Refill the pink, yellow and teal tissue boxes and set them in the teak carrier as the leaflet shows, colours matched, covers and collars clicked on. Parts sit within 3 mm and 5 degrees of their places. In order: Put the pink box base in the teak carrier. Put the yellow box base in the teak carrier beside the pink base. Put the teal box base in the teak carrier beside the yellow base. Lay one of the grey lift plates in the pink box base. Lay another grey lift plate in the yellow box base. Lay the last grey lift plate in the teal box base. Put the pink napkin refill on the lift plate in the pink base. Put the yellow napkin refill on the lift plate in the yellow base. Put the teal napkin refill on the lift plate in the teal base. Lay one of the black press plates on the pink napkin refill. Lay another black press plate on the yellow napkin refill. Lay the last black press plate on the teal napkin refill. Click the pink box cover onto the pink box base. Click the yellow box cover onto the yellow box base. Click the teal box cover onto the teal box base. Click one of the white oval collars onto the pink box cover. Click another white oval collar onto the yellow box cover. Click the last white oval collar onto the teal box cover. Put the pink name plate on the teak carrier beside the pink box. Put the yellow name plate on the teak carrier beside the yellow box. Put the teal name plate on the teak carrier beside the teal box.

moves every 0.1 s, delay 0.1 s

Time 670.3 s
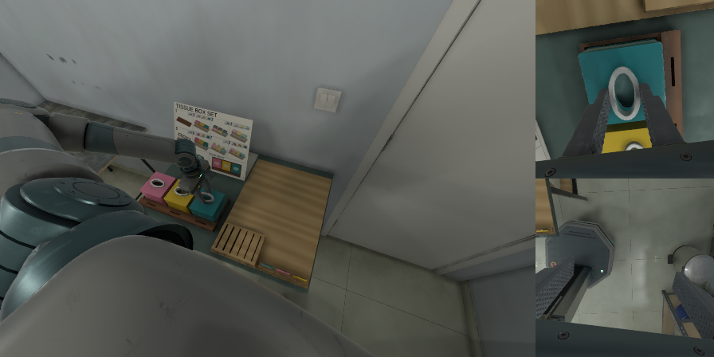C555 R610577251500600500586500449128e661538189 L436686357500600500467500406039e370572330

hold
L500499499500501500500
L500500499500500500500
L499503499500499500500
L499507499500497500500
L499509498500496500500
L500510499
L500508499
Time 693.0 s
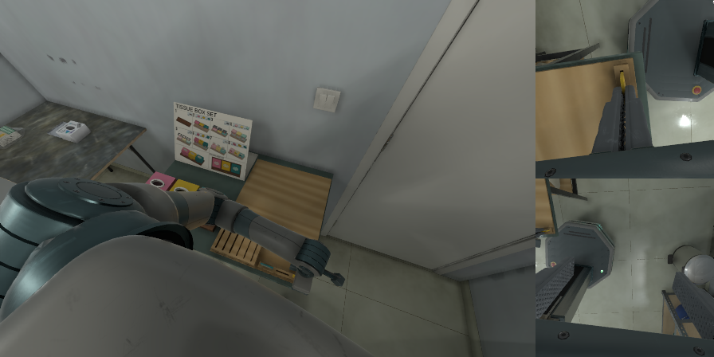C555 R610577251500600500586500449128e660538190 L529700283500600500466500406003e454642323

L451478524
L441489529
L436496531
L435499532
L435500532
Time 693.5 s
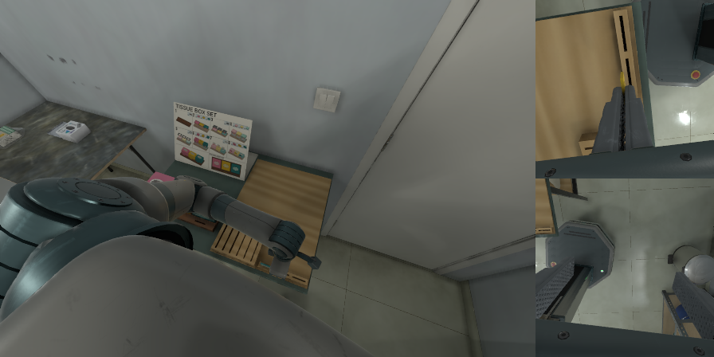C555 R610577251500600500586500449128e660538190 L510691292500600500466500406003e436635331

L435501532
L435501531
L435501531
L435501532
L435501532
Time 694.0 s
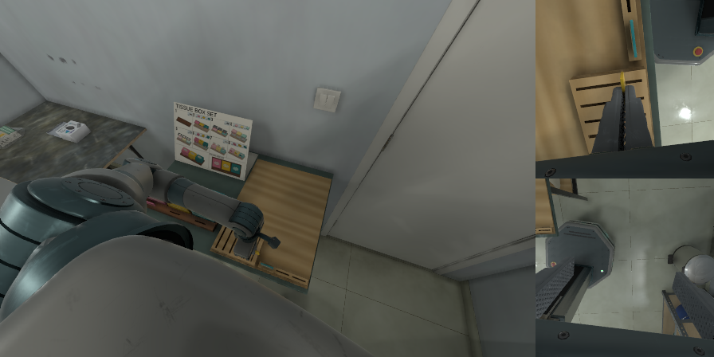C555 R610577251500600500586500449128e660538189 L484691305500600500466500406003e405619334

L435501532
L436500532
L436500532
L436500532
L435501532
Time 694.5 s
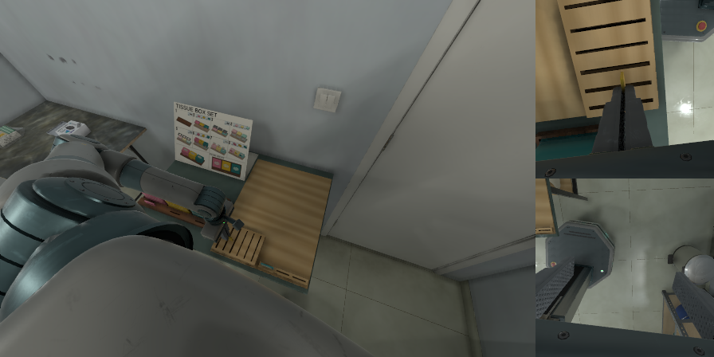C555 R610577251500600500586500449128e661538189 L459692318500600500466500406003e381595332

L435501532
L436501531
L436500531
L436500532
L436500532
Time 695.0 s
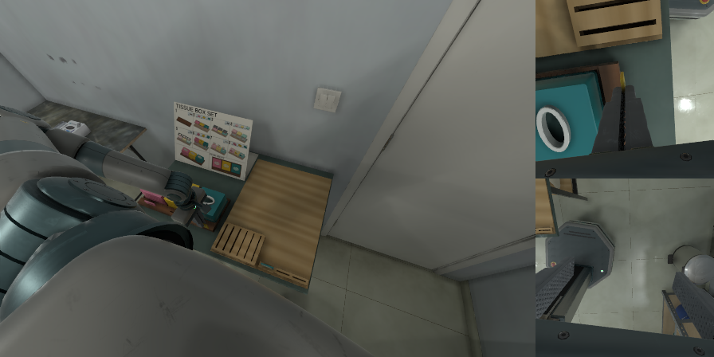C555 R610577251500600500586500449128e661538190 L433693331500600500466500406003e367572326

L436501532
L437503531
L440505530
L452508523
L466510516
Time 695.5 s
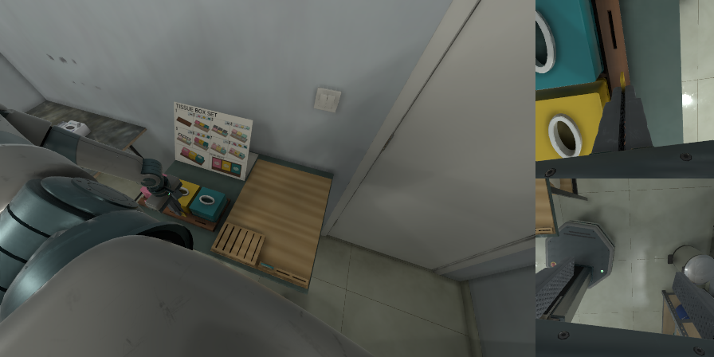C555 R610577251500600500586500449128e661538190 L407694344500600500466500406003e362558322

L481508508
hold
L498501500
hold
hold
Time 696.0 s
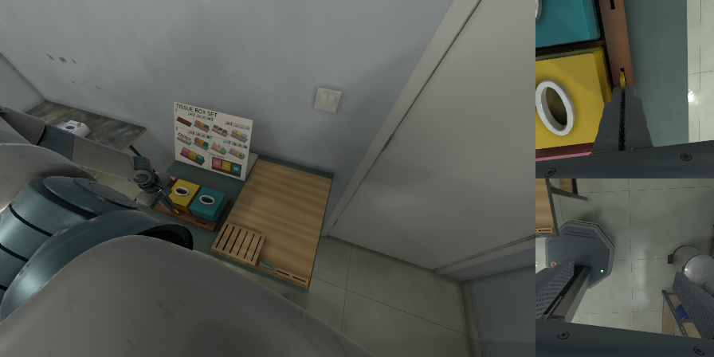C555 R610577251500600500586500449128e661538189 L399697348500600500466500406003e362557322

hold
hold
L502499499
hold
hold
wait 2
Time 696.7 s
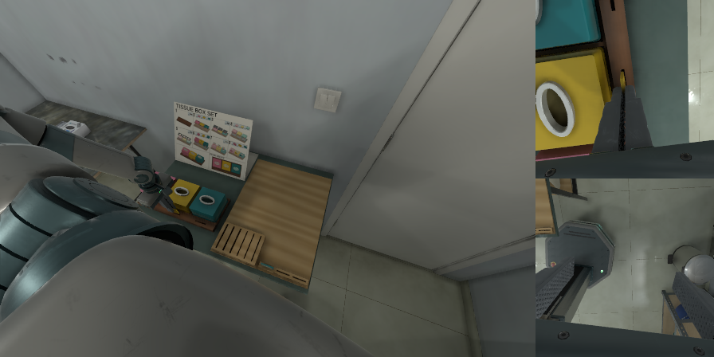C555 R610577251500600500586500449128e661538190 L399697348500600500466500406003e362558322

L500500499
L499503499
L499505499
L499506498
L500507498
L500507499
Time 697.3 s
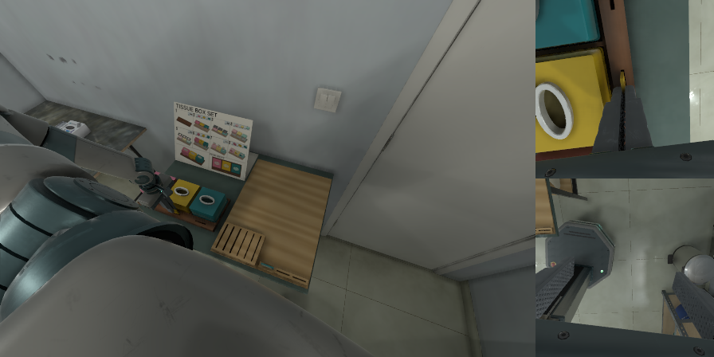C555 R610577251500600500586500449128e661538190 L399699348500600500466500406003e362559322

L500507499
L500506499
L500506499
L500507499
L500506499
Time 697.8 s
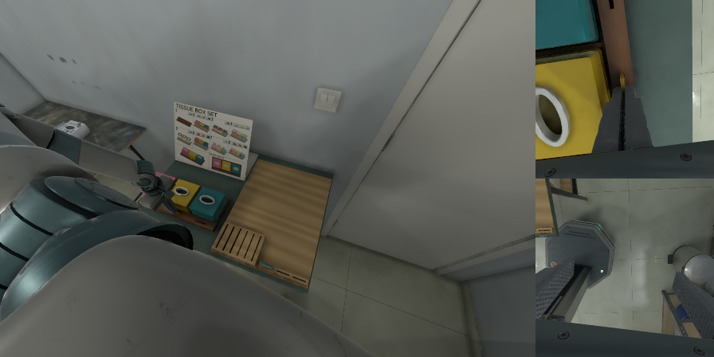C555 R610577251500600500586500449128e661538190 L399702348500600500466500406003e363561323

hold
hold
hold
hold
L500499499500500500513
hold
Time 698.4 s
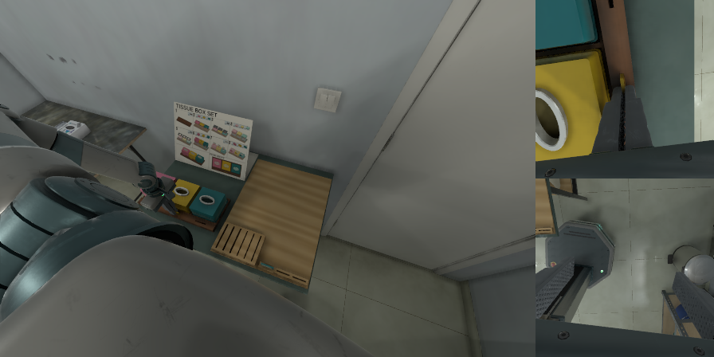C555 R610577251500600500586500449128e661538190 L399703348500600500466500406003e363563323

hold
hold
L500495499
L500487499
L503476497
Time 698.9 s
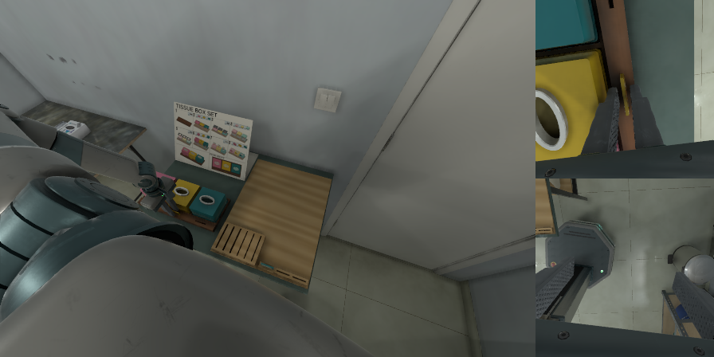C555 R610577251500600500586500449128e661538190 L399703348500600500466500406016e363563323

L509467494
L520465488
L535470480
L547479473500500500512
L555489469
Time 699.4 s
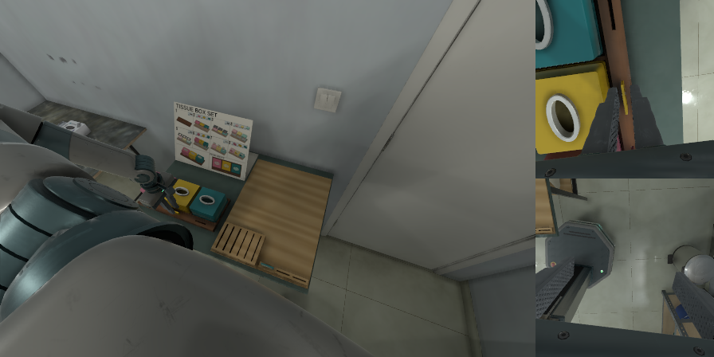C555 R610577251500600500586500449128e661538190 L404692345500600500466500406016e362555321

L558496467
L559499467
L560500467e515540514
L560500467
L560500467
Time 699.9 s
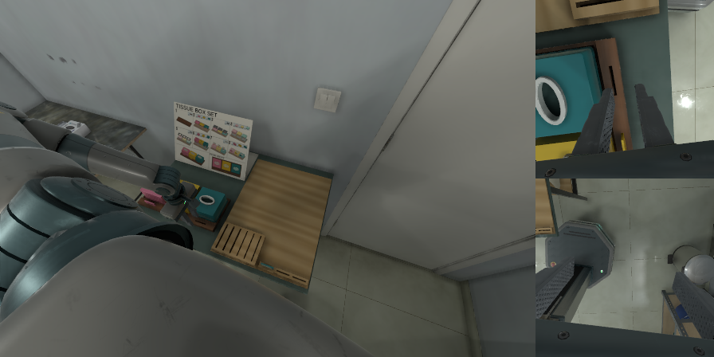C555 R610577251500600500586500449128e661538190 L429690332500600500466500406028e365566325

L559500466
L559500466
L559501466
L560501467
L560501467e547561512
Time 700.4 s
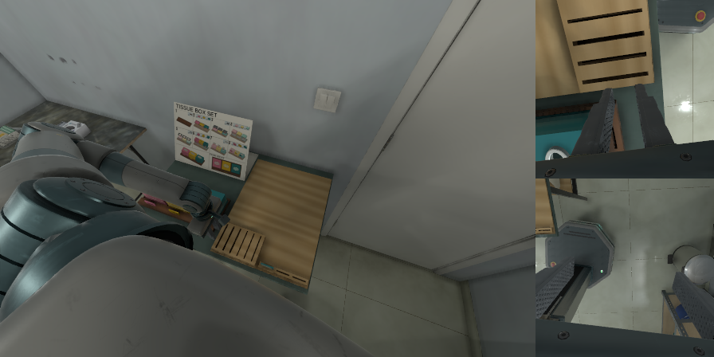C555 R610577251500600500586500449128e661538190 L454690318500600500466500406028e375587330

L559500467e553560510
L559500466e557558508
L559500466e562558504
L559501466e565556500
L559502466e567553497
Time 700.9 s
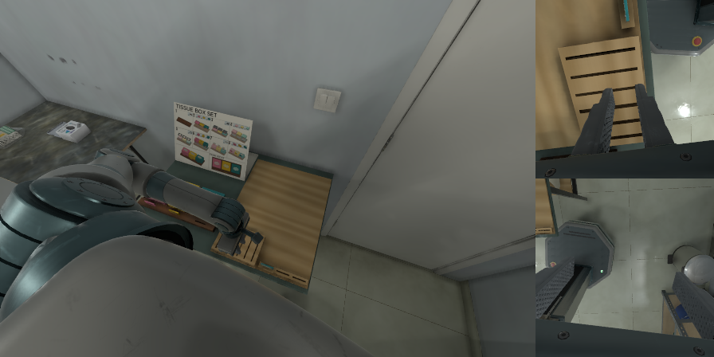C555 R610577251500600500586500449128e660538190 L478691305500600500466500406028e396611334

L558504467
L551507471
L538510478
L523511486
hold
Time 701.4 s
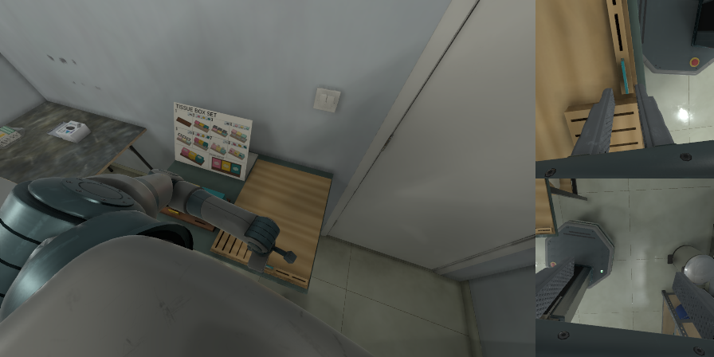C555 R610577251500600500586500449128e660538190 L498694294499600500466500406028e421630331

hold
hold
hold
hold
hold
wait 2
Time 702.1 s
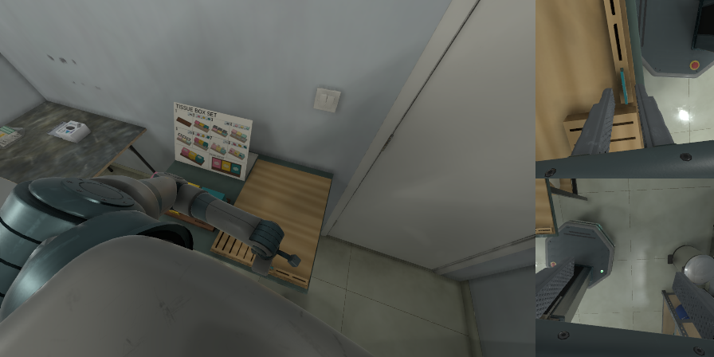C555 R610577251500600500586500449128e660538190 L500695293500600500466500406028e424632330

L498500500
hold
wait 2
L499507500
L499513500
L498518500
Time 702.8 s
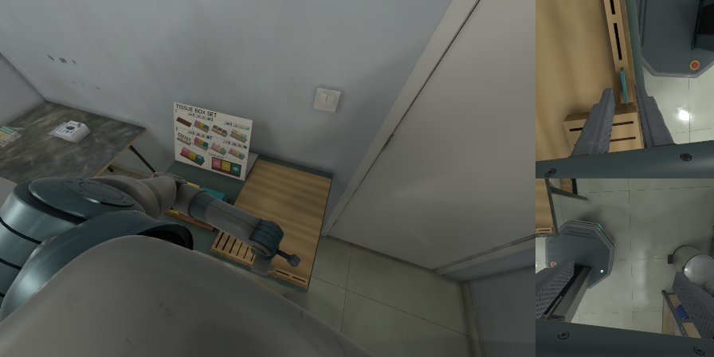C555 R610577251500600500586500449128e660538190 L500695293500600500466500406028e424632330

L499517500
L499515500
L499512500
L499509500
L499507500
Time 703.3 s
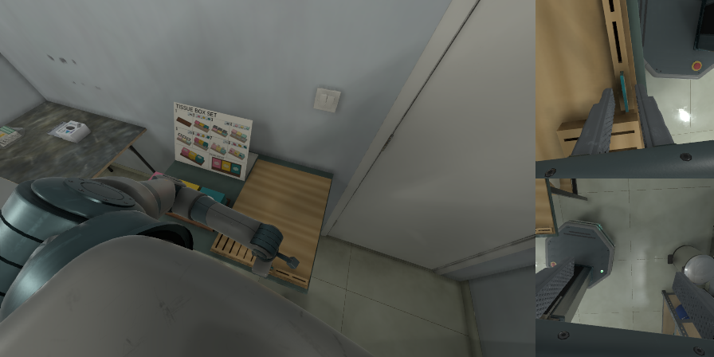C555 R610577251500600500586500449128e660538190 L500702293499600500466500406028e423633328

hold
hold
L499500499
L499500499500500499472
hold
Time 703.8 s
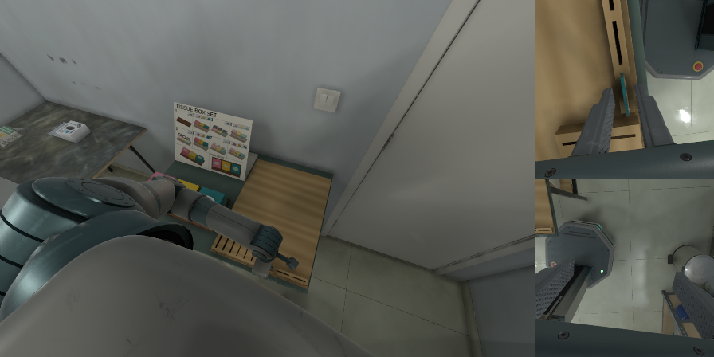C555 R610577251500600500586500449128e660538190 L500704293500600500466500406028e423634328

hold
hold
hold
hold
L499490500
L498481500
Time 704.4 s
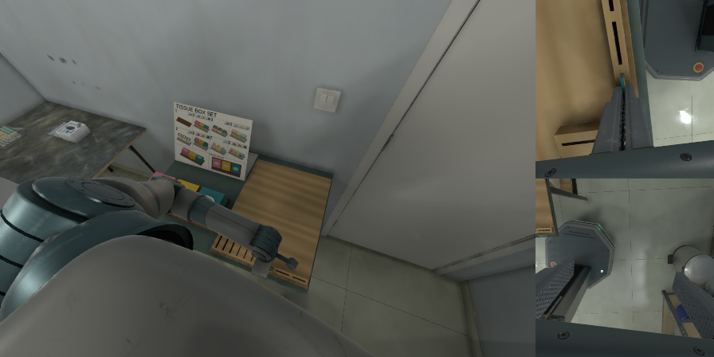C555 R610577251500600500586500449128e660538190 L500704293500600500466500406003e422633328

L492470504
L484465509
L469469519
L456478526
L446489532
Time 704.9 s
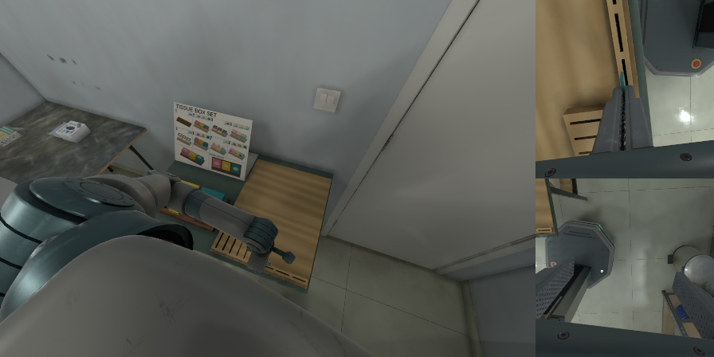C555 R610577251500600500586500449128e660538190 L497695295501600500466500406003e418629331

L442496534
L441500535
L441501536
L441502536
L441502536
